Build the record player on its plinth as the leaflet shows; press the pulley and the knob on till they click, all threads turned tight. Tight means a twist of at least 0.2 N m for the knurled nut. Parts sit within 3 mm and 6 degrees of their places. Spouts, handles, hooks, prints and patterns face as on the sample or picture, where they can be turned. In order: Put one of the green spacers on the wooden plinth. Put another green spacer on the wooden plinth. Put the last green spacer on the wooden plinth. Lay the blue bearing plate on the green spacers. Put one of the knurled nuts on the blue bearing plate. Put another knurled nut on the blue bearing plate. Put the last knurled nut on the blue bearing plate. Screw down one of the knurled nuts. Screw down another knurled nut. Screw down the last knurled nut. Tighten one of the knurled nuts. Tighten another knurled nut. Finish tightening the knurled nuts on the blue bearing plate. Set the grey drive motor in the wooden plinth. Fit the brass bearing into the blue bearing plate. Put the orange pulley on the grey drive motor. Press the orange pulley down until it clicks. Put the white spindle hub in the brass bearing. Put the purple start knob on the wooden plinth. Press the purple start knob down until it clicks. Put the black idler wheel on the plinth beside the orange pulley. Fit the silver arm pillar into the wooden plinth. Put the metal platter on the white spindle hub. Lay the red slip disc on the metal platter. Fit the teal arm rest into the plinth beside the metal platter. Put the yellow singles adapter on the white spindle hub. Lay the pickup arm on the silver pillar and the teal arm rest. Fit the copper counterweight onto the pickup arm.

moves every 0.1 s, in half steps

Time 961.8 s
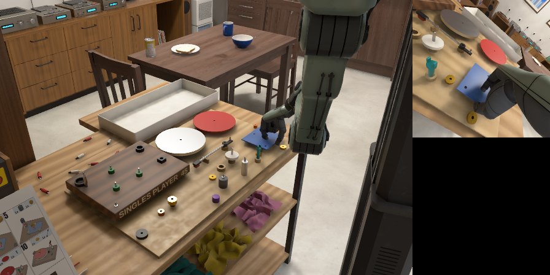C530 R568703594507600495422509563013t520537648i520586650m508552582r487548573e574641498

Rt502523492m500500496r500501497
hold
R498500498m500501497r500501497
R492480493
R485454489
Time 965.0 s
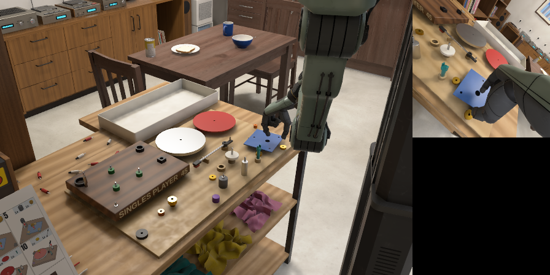C530 R569693591508600495413510549028t519524649i519589650m508553590r487549580e575640499

hold
R500518500
R500536500
R500534498
R500522500502498500500
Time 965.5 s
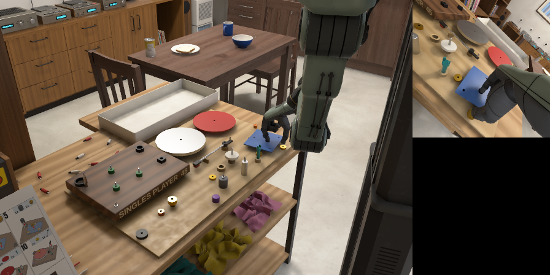C530 R569700590508600495413510548028t519524649i519589650m508553590r487549580e575640499

R500514504
R497508510500498500500
R495504514500496500500
R495502516500496500500
R493502516500496500500
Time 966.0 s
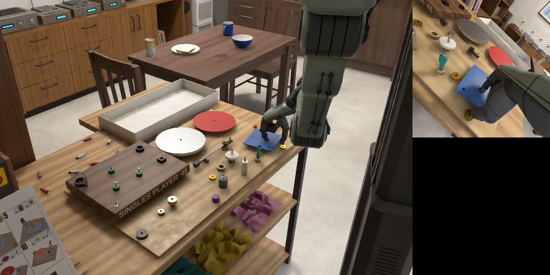C530 R568701594508600496411509546027t519524649i520587650m508553590r487549580e576638502

R493502518500494500500
R495500518i499503500
R495500516500496500500i499504500
R495502510
R498500504
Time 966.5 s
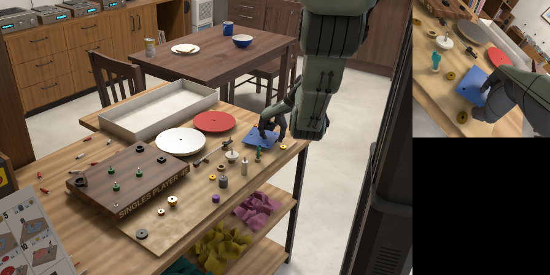C530 R567701597508600496410509542027t519524649i519588650m508553590r487549580e576635507

Ri500503500
hold
hold
hold
hold
R500504498
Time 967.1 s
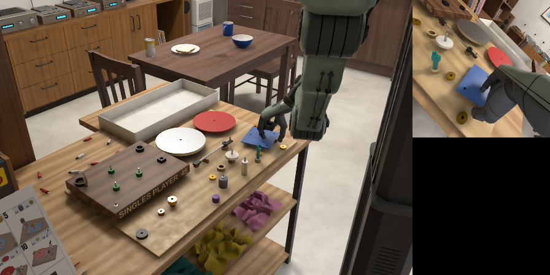C530 R567701597508600496410509542029t519524649i520590650m508553590r487549580e576635507

R502508496i500499500
R502510496
R502510498i500498500
R502508498
R502506498500500498500
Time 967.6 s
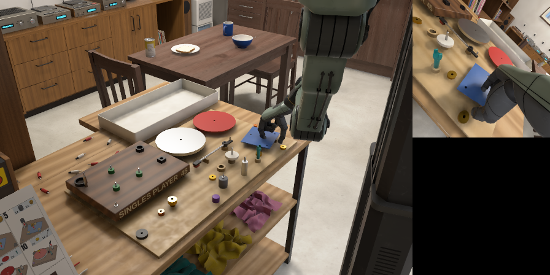C530 R567703597507600497410508542028t519524649i519589650m508553590r487549580e576635507

hold
hold
hold
R502508500500500502500
R502508500502500504500
R502508498502502506500
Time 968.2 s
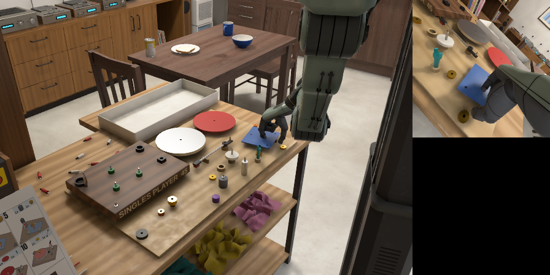C530 R568703597505600498410506542028t519524649i520588650m508553590r487549580e577635506

R500508496502502506500i500499501
R502508496502500504500
R502506498502500502500
hold
R500502500500500500500
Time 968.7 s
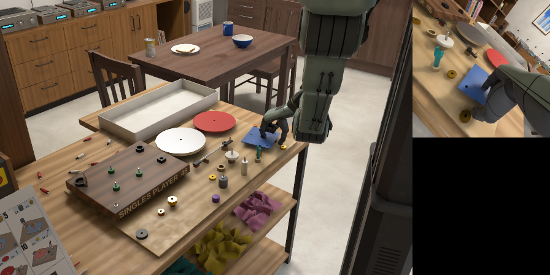C530 R568704597501600500410501543028t519524649i520588651m508553590r487549580e578636505

Ri500499499
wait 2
R500500500498500496500
R498498500495500492500i499500500
R498498500495502490500
R498498500497502490500
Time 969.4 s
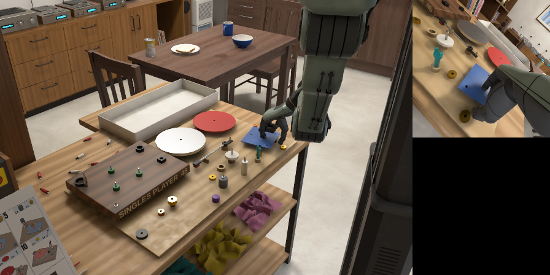C530 R568703597505600497410506544028t519524649i519589650m508553590r487549580e577636506

R500500500496500494500i500499499
hold
hold
R500502500500500498500
hold
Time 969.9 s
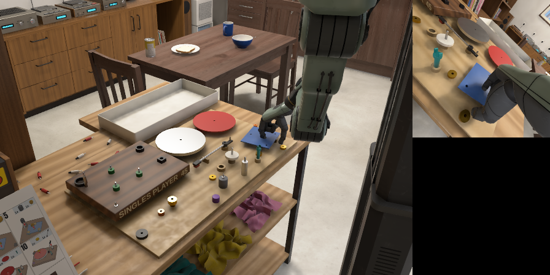C530 R568703597508600496410508543029t519524649i519590650m508553590r487549580e576635506

Rt500502500i501500500
Rt500505500
hold
Rt500504500
Rt500504500i500499500
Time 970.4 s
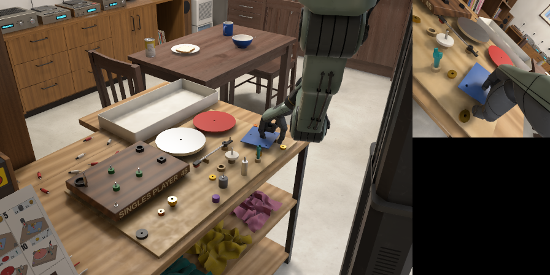C530 R568703597508600496410508544024t520529649i520591650m508553590r487549580e576636506

Rt500504500i500499500
R502502500i500499500
Rt500503500i500499500
Rt500503500i500499500
Rt500503500
Rt499503500
